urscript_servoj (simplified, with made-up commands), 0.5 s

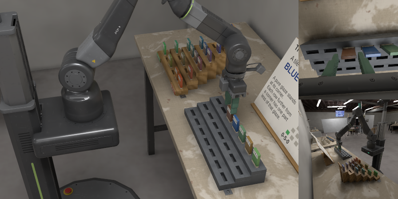R joints 11 44 81 0 55 -11, 566 -161 940, 0 0 -100, 0 -100 0, 45. Torso joints 487. Base. Camera 88 -1206 1802, 14 79 -59, 98 -20 -3
servoj([0.1858, 0.7632, 1.4224, 0.0019, 0.9579, -0.1883])
rq_move(151)
set_torso([0.487])
set_base([0.000, 0.000, 0.0000])

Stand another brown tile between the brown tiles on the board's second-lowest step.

servoj([0.1872, 0.7914, 1.4323, 0.0020, 0.9192, -0.1898])
set_base([0.000, 0.000, -0.0002])
